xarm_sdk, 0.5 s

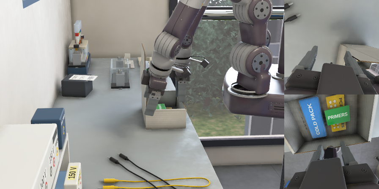R 310 38 84, 0 0 -100, 34 -94 0, 50. L 365 296 139, 31 -25 -92, 28 -90 34, 79. Base. Camera 42 1476 575, 27 -91 -32, -96 -28 0
right.set_servo_cartesian([310.5, 38.3, 84.2, 179.9, 0.3, 20.1])
right.set_gripper_position(449)
left.set_servo_cartesian([364.6, 296.2, 139.1, 159.7, -12.2, 22.0])
left.set_gripper_position(715)
base.move(0.0, 0.0, 0.0)

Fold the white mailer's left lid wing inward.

right.set_servo_cartesian([309.0, 37.9, 74.7, 179.8, 0.4, 20.1])
right.set_gripper_position(452)
left.set_servo_cartesian([347.2, 280.3, 137.5, 159.7, -12.3, 22.0])
base.move(-0.1, -0.1, 0.0)
